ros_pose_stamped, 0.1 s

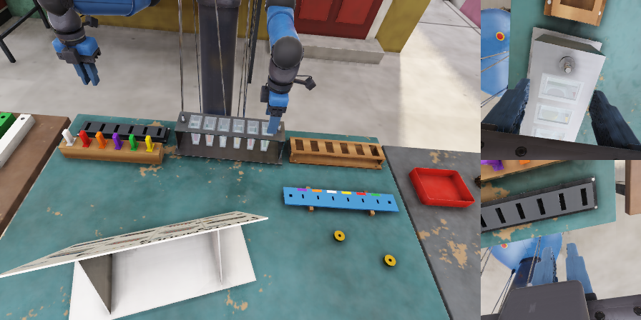R 369 -341 191, 0 0 -100, -3 -100 0, 16. L 427 208 139, 0 0 -100, 100 1 0, 72. Base. Camera 1032 87 692, -62 4 -78, -3 100 8
right_pose: {position: {x: 0.3694, y: -0.3407, z: 0.1910}, orientation: {x: -1.000, y: 0.014, z: 0.001, w: 0.002}}
right_gripper: {position: 0.0162}
left_pose: {position: {x: 0.4270, y: 0.2081, z: 0.1388}, orientation: {x: 0.704, y: 0.710, z: -0.001, w: 0.000}}
left_gripper: {position: 0.0723}
base: {forward: 0.0000, left: 0.0000, turn_left: 0.000}

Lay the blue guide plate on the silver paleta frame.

right_pose: {position: {x: 0.3694, y: -0.3405, z: 0.1911}, orientation: {x: -1.000, y: 0.014, z: 0.001, w: 0.002}}
left_pose: {position: {x: 0.4229, y: 0.2327, z: 0.1465}, orientation: {x: 0.676, y: 0.737, z: -0.001, w: 0.000}}
left_gripper: {position: 0.0763}
base: {forward: 0.0001, left: 0.0000, turn_left: 0.000}
